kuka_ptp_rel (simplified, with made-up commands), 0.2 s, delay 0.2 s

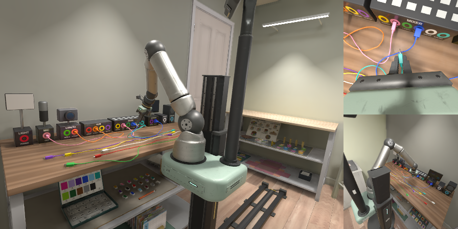R joints 72 31 -43 113 64 41 -87, -55 -534 86, 16 -39 -91, -93 -36 -1, 11. Torso joints 467. Base. Camera 655 491 364, -70 -70 -17, -71 70 6

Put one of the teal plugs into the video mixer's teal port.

PTP_REL {A1 2.64, A2 5.08, A3 -1.68, A4 -5.58, A5 1.80, A6 1.65, A7 4.97}
GRIP(0.0)
SET_torso({t1 -1.2})
